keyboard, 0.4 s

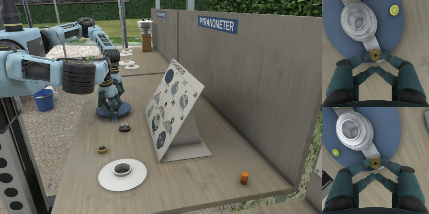R -247 447 980, 3 99 10, 94 0 -34, 19, tips 18 -17 130, 19 18 130, -19 6 127, -19 -5 126. L -260 447 1142, -3 99 -13, -97 1 24, 19, tips 19 17 130, 19 -17 130, -19 -6 127, -19 6 127. Base. Camera 498, -1 41 91, 100 3 0

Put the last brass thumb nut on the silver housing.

R> a4 r1 w4 k4 e17 j3 x15 L> d6 r1 s4 i4 e19 l3 x15
